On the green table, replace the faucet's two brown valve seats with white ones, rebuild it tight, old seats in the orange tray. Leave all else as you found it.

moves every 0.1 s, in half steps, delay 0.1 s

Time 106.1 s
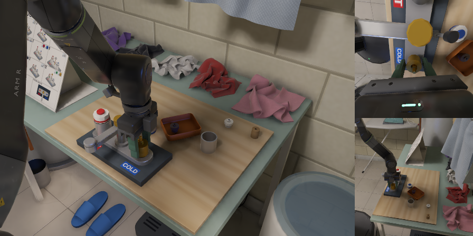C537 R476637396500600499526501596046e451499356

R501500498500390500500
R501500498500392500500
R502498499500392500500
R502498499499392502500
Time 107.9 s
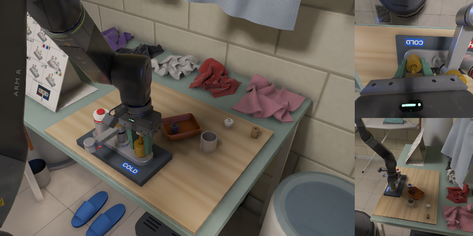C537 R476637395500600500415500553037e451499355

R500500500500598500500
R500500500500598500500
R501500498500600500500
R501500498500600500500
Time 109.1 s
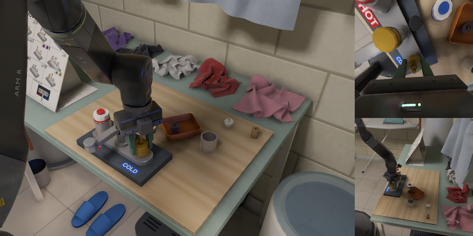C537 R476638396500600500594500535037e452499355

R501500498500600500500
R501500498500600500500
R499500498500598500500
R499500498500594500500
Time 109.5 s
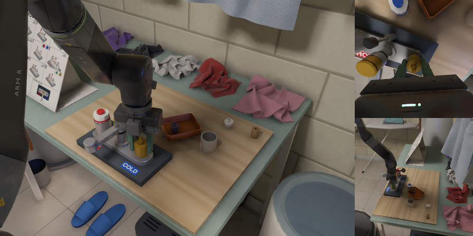C537 R476638396500600500592500462037e452499355

R499500498500576500500
R499500498500556500500
R499500498500548500500
R499500498500546500500
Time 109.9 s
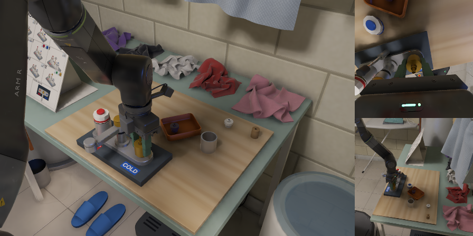C537 R476638396500600500560500420037e452499355

R499500498500544500500
R499500498500544500500
R499500498500546500500
R499500498500546500500
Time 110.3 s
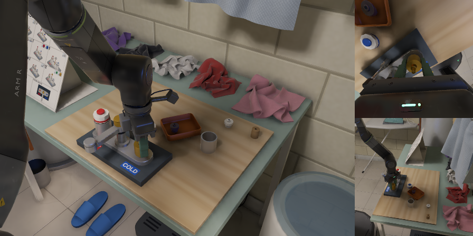C537 R476638396500600500530500405037e452499355

R499500498500544500500
R499500498500542500500
R499500498500534500500
R498500499500524500500
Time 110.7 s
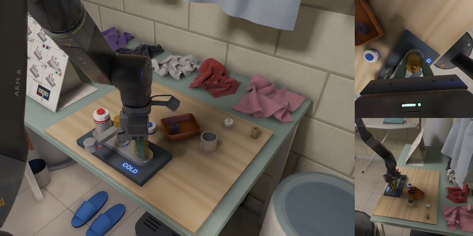C537 R476638395500600500499500400037e452499355

R498500499500518500500
R501500498500494500500
hold
hold
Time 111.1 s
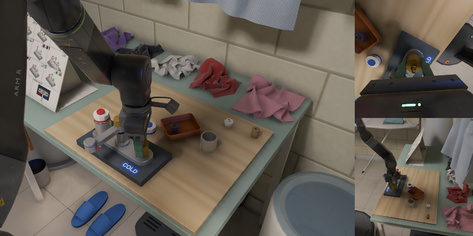C537 R476638395501600500496500400037e451499355

hold
hold
R501500498502498501511
hold
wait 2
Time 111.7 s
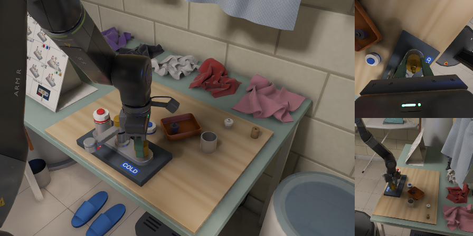C537 R476638395500600500496500400046e452499355

hold
hold
R502490499
R502478499
R501464498500498500500
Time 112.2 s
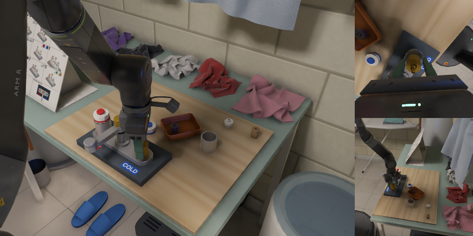C537 R476636395500600501497501400048e451498354

R501448498500496500500
R510450503500488500515
R525466507500474500500
R537486510500464500500
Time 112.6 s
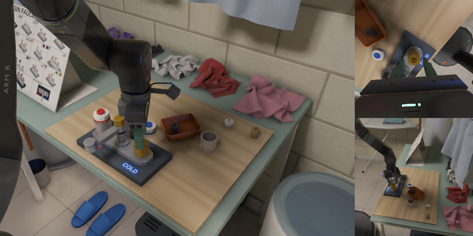C537 R478627396500600501504501400048e451493348

R542498512500462500500
R545508511498462499500
R544512513500462500500
R542514512500462500500
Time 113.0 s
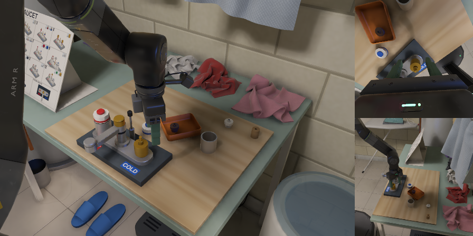C537 R487627399500600500532500405063e457496350

R543514510500462500500
R544514513500462500500
R544516513500462500500
R542516512500462500500
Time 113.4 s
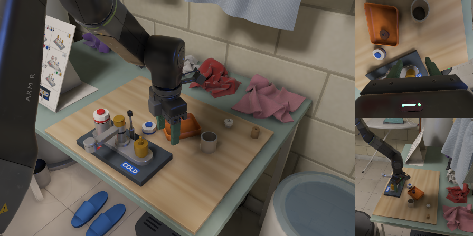C537 R496630402500600500558500419063e463501354

R541518510500464500500
R535518508500468500500
R524516505500474500500
R513510504501484498500
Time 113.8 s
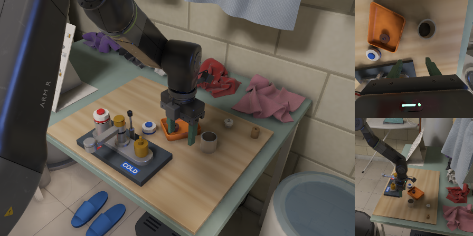C537 R504634404499600500577500436063e468505358

hold
hold
R501498498502500501500
hold
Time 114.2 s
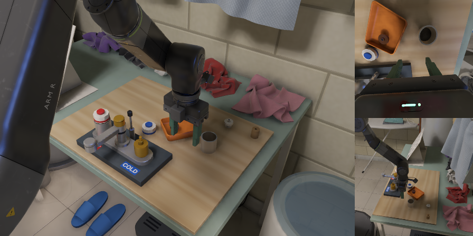C537 R505635405500600500580500440063e468506358

hold
hold
R510498501
R525496507
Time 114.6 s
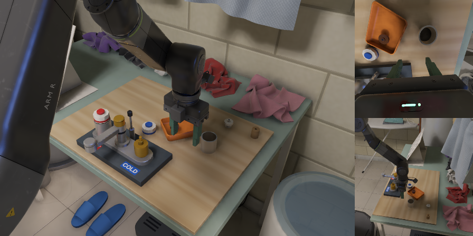C537 R506635405500600500580500440063e468506358

R546494515
R559494519
R563496520
R555498518
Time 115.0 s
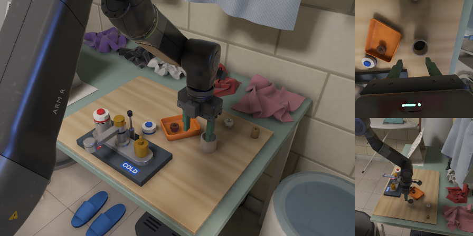C537 R517634409500600500580501440063e474510360

R537504510
R520506504
R508504500
hold
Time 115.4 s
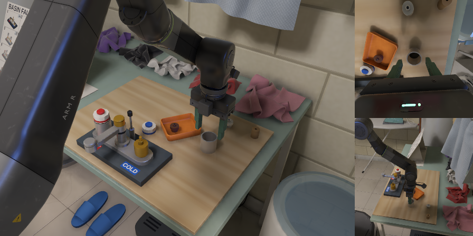C537 R523635411499600500580500440063e478513361

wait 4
R501500498
hold
hold
hold
R499510498
R499524498
R499538498
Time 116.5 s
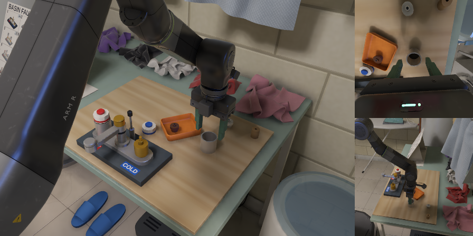C537 R523637411500600500580500440063e478515362

R501544498
R501536498
R501520498
R501508498
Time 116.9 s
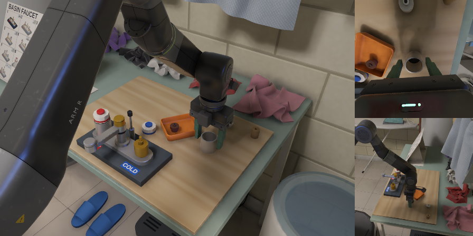C537 R523645411500600500580500440063e480519365

hold
hold
R501498496500502500478
hold
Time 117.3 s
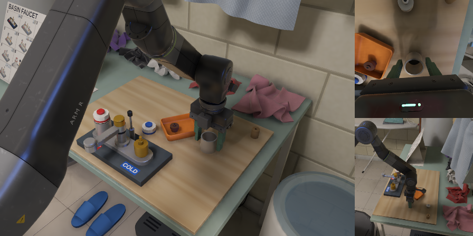C537 R523646411500600500580500440063e480520365

R499500498500500500500
hold
hold
hold
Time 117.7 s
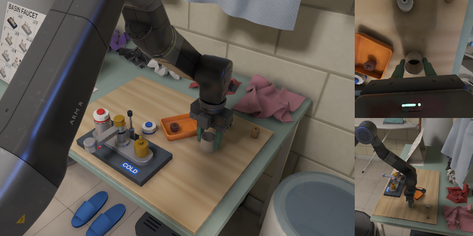C537 R523646411500600500580500440046e480519365

R501488498500500500492
R499472498
R489448495
R476432489
R455428483
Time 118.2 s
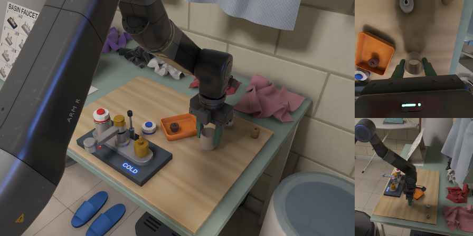C537 R521638411500600500580500440046e476513361

R434432475
R421438471
R417444470
R413450469
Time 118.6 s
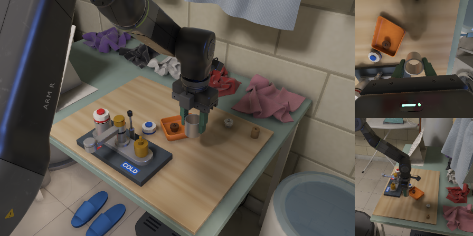C537 R506624406500600500580500440046e464499352

R411454468
R413460469
R415468469
R427484473
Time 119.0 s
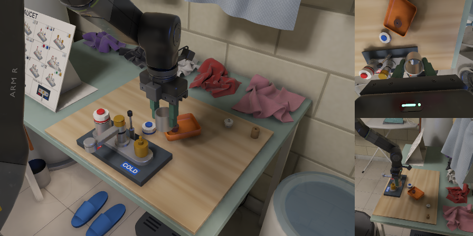C537 R487615399500600500580500440046e452490342

R443502480
R468524489
R487540494
R499538498
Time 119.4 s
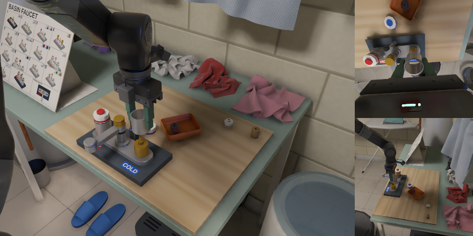C537 R477617396500600500580500440046e449490342

R501524498
R501510498
hold
hold
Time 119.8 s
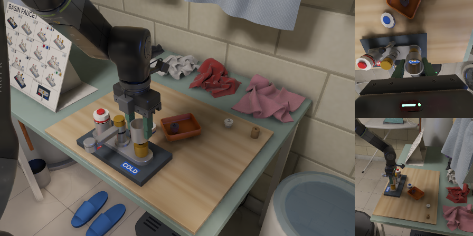C537 R476622396500600500580500440046e449491345

hold
R502510499
R502520499
R501524498
R501522498
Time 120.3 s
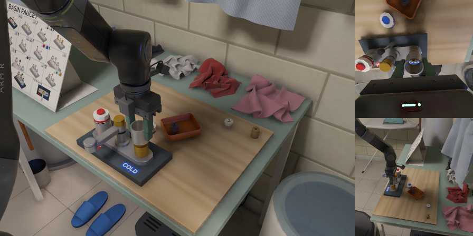C537 R476625396500600500580500440046e450493347

R501524498
R501528498
R501532498
R501534498
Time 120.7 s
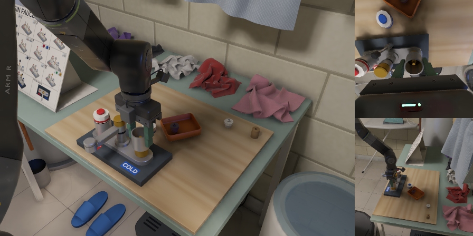C537 R476632396500600500580500440046e451496352

R502528499
R502520499
R501510498
hold
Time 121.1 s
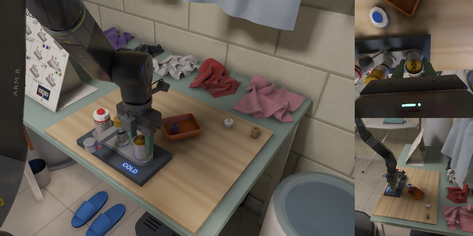C537 R477637396500600500580500440046e452499355

hold
hold
R501500498500500500511
hold
hold
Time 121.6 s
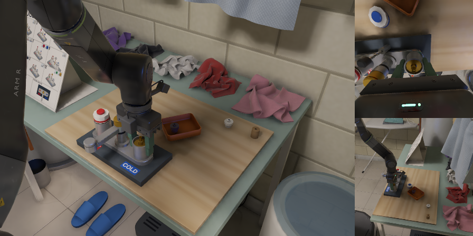C537 R476637396500600500580500440056e452499355

hold
R501492498
R502480499
R502458499
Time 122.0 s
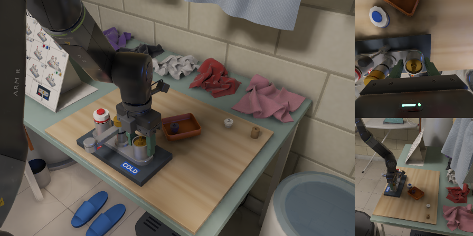C537 R476635396500600500580500440057e451498354

R500432500
R501418511500500500503
R501422532
R502444559
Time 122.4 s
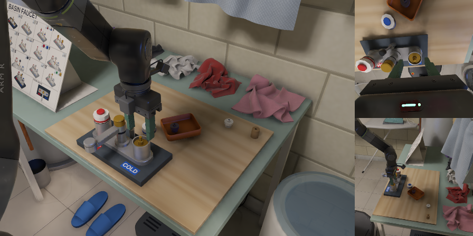C537 R477619399500600500580500440060e449491345

R505472585
R505502597
R505528599
R504550587
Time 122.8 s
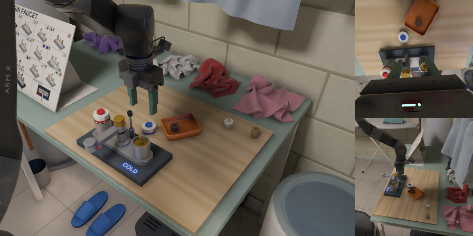C537 R477618419500600499580500440060e450499355

R503570568
R502578544
R502572521
R502554507
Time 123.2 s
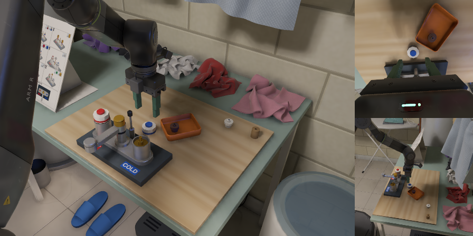C537 R478634430500600499580500440060e451512369

R502536501
R501520498
hold
hold
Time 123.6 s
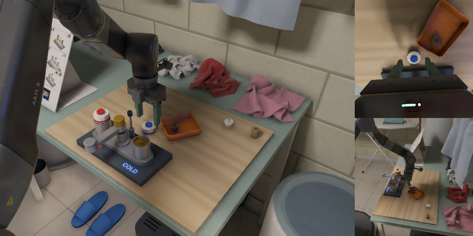C537 R478640431500600500580500440060e452515371

hold
R501510498
R501522498
R501534498
R501538498
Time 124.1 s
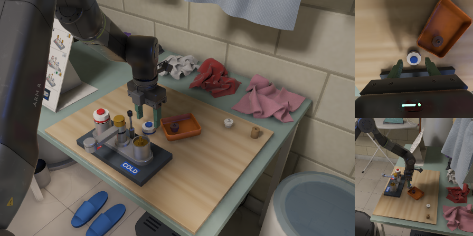C537 R478643431500600500580500440060e452517373

R501532498
R501520498
hold
hold
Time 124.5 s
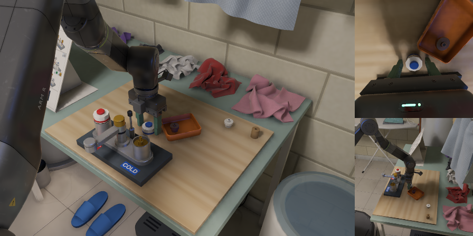C537 R478649431500600500580500440060e452521375

R501498498500500500467
hold
hold
hold
hold
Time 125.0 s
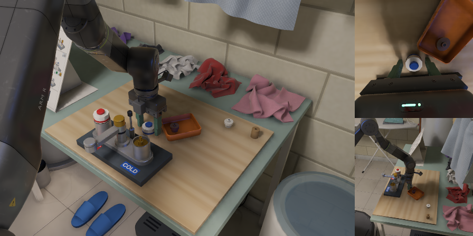C537 R478649431500600500580500440044e452521375

hold
hold
hold
R501486498
R501466498
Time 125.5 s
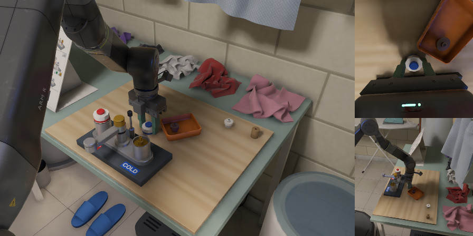C537 R478648431500600500580500440043e452520375

R499438496
R498412491
R499398481
R499396466
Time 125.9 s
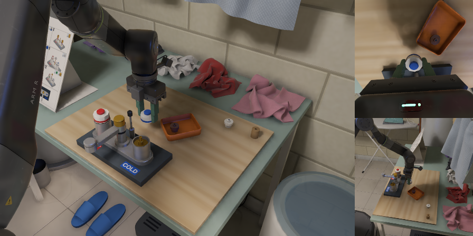C537 R478631429500600500580500440043e451509366

R498410443
R496432420
R497462401
R497488395
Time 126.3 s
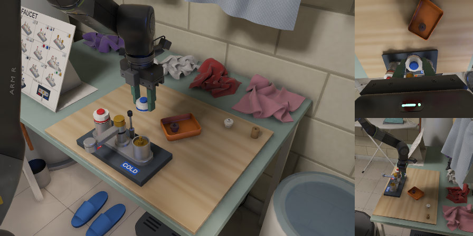C537 R477616413500600500580500440043e449495351

R497504408
R498510427
R499514452
R499514473
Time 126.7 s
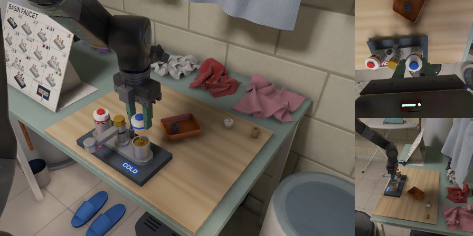C537 R476618397500600500580500440043e449490343

R501510490
hold
R501500498
hold
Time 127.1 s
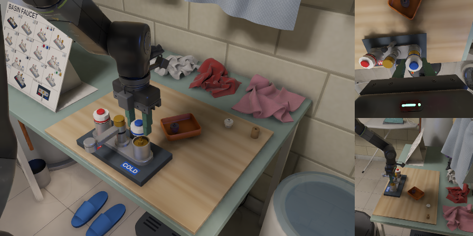C537 R476620396500600500580500440043e449490343

hold
R502508499
R502516499
R501520498
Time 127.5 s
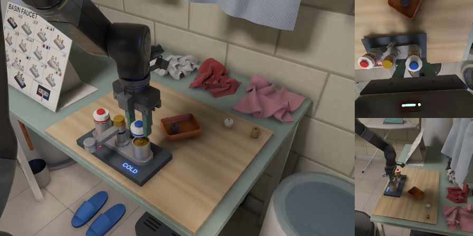C537 R476621396500600500580500440043e449491344

R501520498
R501518498
R501512498
R501506498
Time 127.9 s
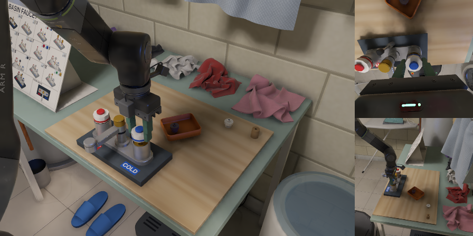C537 R476625396500600500580500440043e450493347

hold
hold
hold
R501504498
R501508498
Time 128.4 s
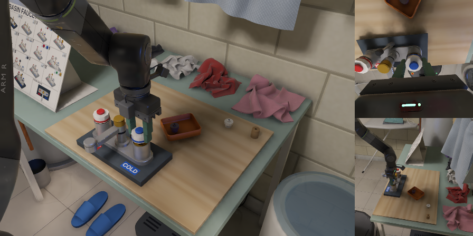C537 R476626396500600500580500440043e450493347

R501510498
R501510498
R501512498
R501514498
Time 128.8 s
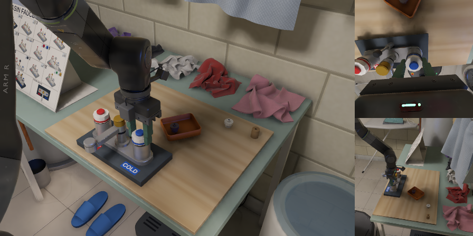C537 R476628396500600500580500440043e450494349

R501518498
R501522498
R501522498
hold
